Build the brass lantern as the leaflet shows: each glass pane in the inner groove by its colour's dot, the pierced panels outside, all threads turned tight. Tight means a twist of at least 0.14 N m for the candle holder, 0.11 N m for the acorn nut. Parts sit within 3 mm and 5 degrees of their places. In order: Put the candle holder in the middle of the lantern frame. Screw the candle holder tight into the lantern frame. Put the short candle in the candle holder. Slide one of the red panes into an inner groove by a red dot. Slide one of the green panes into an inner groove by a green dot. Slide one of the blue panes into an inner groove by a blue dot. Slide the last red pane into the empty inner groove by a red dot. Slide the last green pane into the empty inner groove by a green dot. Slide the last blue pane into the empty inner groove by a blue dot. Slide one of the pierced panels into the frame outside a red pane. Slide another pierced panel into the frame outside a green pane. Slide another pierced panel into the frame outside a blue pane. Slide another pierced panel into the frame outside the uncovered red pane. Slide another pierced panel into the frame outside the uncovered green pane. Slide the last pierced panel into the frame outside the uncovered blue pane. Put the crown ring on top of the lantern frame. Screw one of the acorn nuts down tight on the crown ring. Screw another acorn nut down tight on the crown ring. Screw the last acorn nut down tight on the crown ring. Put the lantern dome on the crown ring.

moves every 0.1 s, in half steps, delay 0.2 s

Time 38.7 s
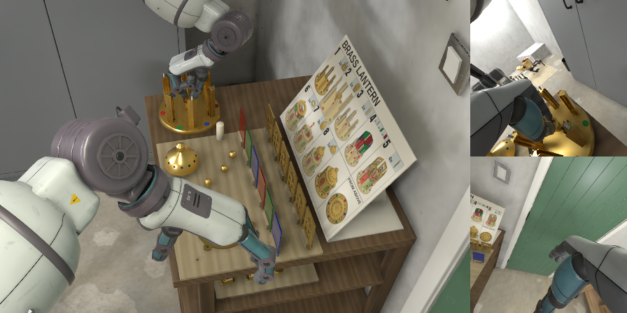C549 R493671352500600500599500486119t521486652i530630654m506630655e395632266 L475759533501600500600499508000t521455653i524429655m508450580e408662568

L500502500500422500500
L500502502500402500500e450514537
L500504502498394500500
L500500502498392498500e419510557
L498500500495392497500
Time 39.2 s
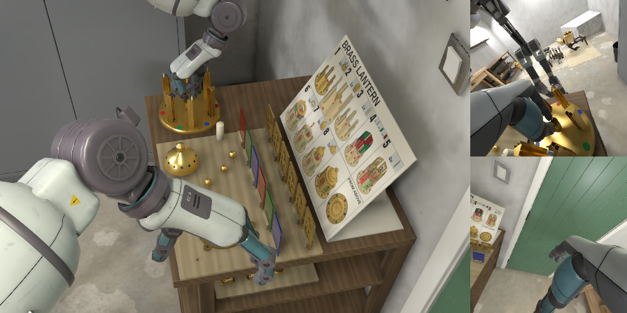C549 R494671352500600500599500486119t521486652i530630654m506630655e395632266 L476759533500600501561499580000t521455653i524429655m508450580e398666575

L498498502495392497500e401496560
L498498502497396496500
L498500502497400496500
L498502500497410496500e421480538
L500498500497420496500
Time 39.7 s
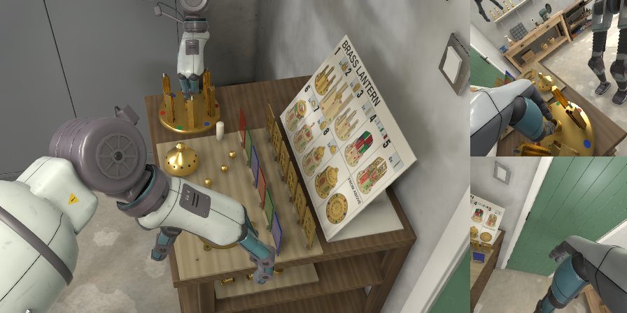C549 R493671352500600500599500486119t521486652i530630654m506630655e395632266 L475759534500600501476499597000t521455653i524429655m508450580e374665589

L500498500497432496500e457466522
L496502499497444496500e476460514
L498500500499450496500
L498500498500454498500
L497502496500456500500e479506508
